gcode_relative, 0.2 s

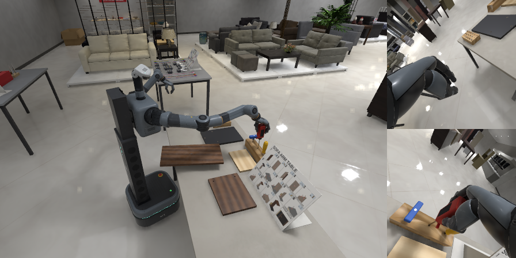R 751 -533 960, 3 -3 -100, 92 -39 4, 35, tips 21 23 123, 26 74 124, 6 75 125, -14 68 121. L 464 402 1001, -1 0 -100, -91 42 1, 11, tips 17 -33 124, 25 -60 125, 6 -61 125, -14 -60 121. Base. Camera -314 -1309 1799, 43 71 -56, 85 -53 -1

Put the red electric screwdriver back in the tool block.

T1 G91 G1 X0.0 Y0.0 Z0.0 A0.0 B0.0 C0.0 S20.0
T2 G91 G1 X0.0 Y0.0 Z0.0 A0.0 B0.0 C0.0 S11.6
